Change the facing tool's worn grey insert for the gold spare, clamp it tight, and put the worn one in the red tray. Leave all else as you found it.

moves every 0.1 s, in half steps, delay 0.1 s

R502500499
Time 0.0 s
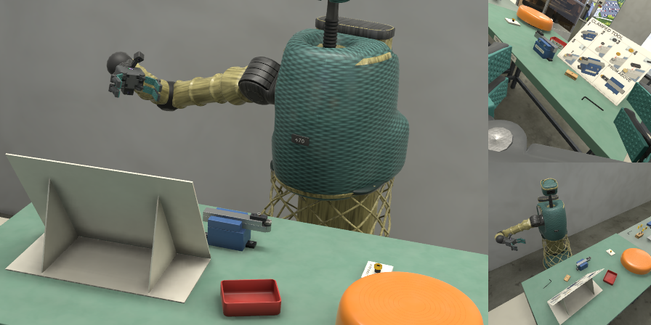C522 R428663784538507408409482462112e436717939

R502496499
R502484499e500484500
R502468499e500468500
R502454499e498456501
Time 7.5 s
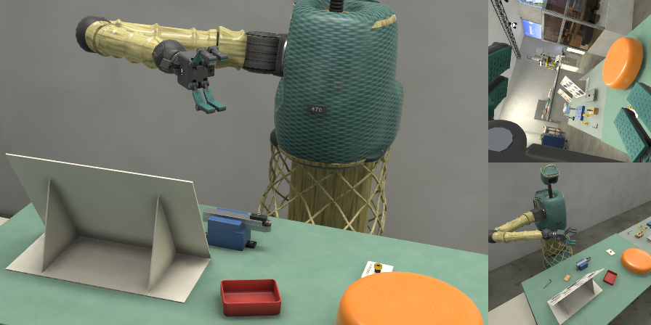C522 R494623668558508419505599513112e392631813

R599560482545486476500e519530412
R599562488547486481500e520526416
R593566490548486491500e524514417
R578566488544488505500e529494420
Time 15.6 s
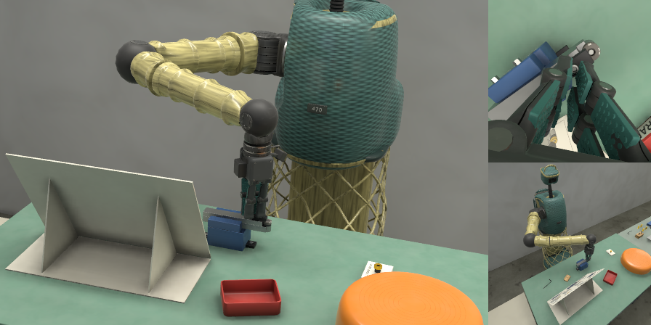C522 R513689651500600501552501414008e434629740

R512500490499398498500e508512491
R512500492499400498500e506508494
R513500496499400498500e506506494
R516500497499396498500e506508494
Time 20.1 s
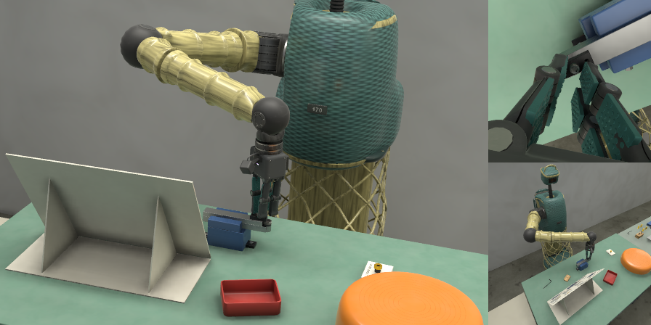C522 R520689654500600500468500595017e438617740

R503500489500602500500e511486495
R500502487500598500500e511488495
R497502490501576502500e509490495
R498500494501546502483
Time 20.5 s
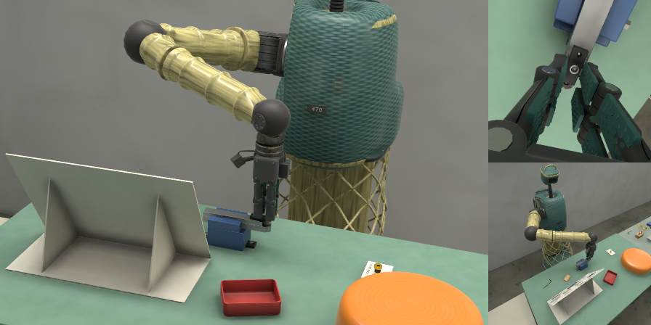C522 R520690651500600501535499594017e440614739

R501498497500522500500
hold
hold
hold
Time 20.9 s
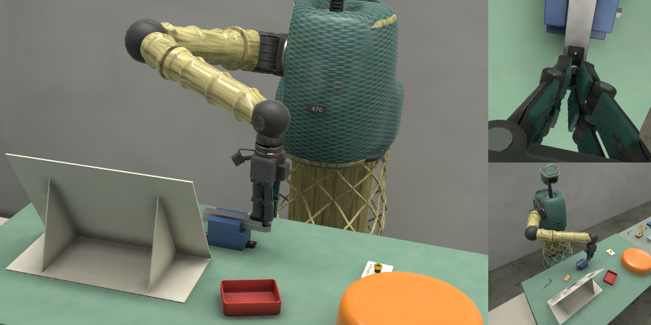C522 R520690651500600501544499590009e440614739

hold
R502500506498454501500
R504500511500410500500
R502500514500392500500
R500500513501394497500e485522507
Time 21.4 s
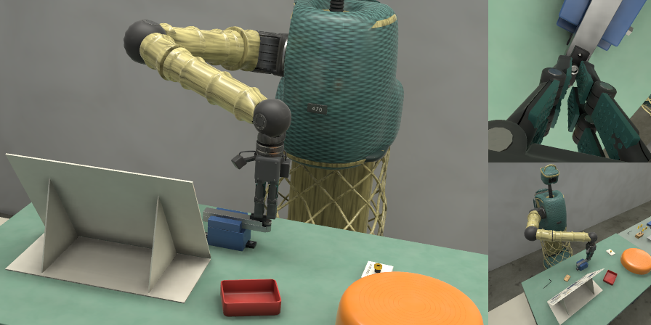C522 R520690653500600500493500600009e439615739

R497500511501396497500e483526507
R495500512502396499500e485522507
R493500511500396500500e487516506
R490500507502396499500e486514509
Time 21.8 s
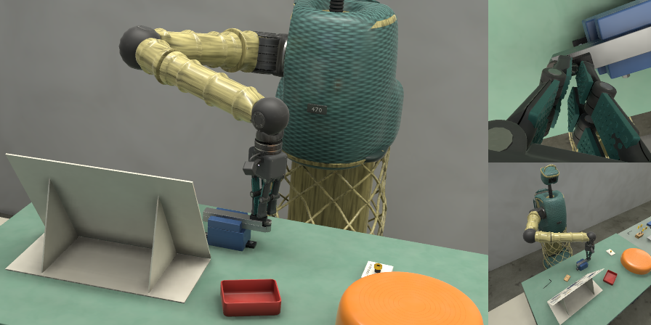C522 R519690655500600500425500567009e435619741

R489500505502394499500e489516505
R489500504500396500500e489516505
R488500502500400500500e491514505
R489500499500400500500e491516505
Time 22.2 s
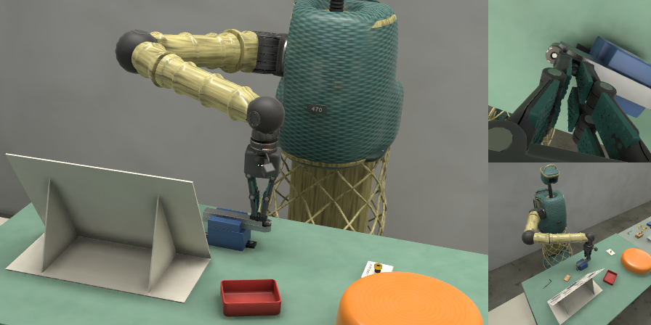C522 R516690656500600500400500496009e433623743

R489500497500400500500
R490500495502400499500
R491500492502400499500
R493500490500400500500e499514498
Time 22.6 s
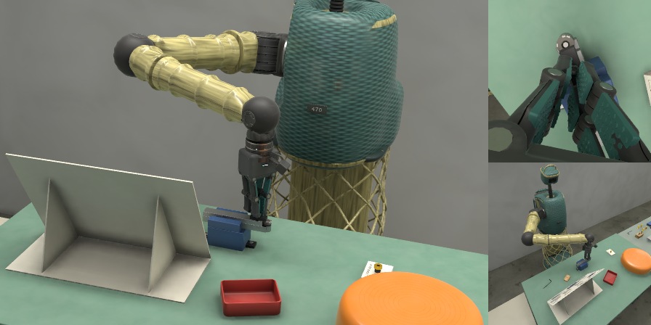C522 R514690655500600501430501429009e432625743

R495500489500400500500e503514495
R498500488500400500500e503514495
R500500487499400498500e503512495
R502500487499400498500e505510494
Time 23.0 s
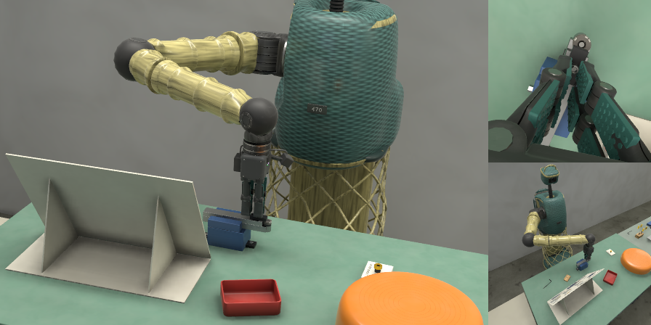C522 R513689653500600501496501400009e432628742

R505500488500400500500e508512491
R507500487500400500500
R509500489499400498500
R512500490499400498500
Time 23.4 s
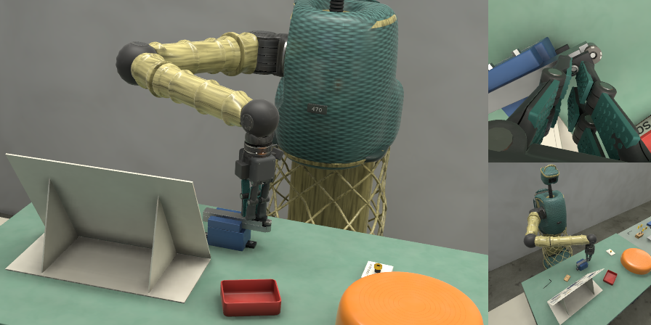C522 R514689650500600501565501424009e434630740

R512500492499396498500
R515500493499396498500e505516494
R516500497499396498500
R515500500499396498500
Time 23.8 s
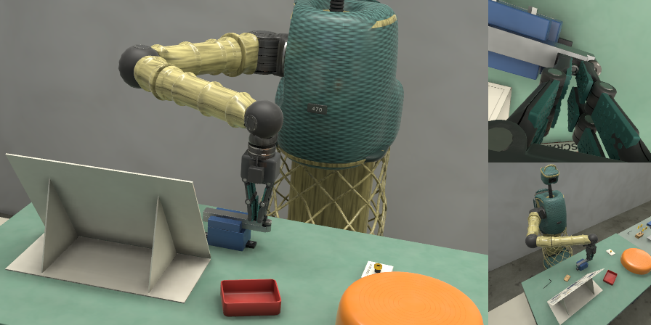C522 R516689649499600500600501491009e436632738

R515500502499398498500
R514500504501406497500e503508497
R509500503501432497500e501512497
R507500502499460498510
